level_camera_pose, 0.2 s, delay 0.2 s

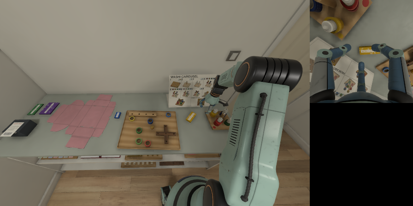R 400 621 507, 1 100 0, -96 1 -26, 58, tips 0 -37 146, 32 18 146, -32 19 146. Base. Head -8 48. Camera 766, 0 74 67, 100 0 0
R600655377501600500404501474058t500500500i500500500m500500500 B500500500 E500500

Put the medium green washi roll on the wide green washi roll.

R575658371500600500403500475058
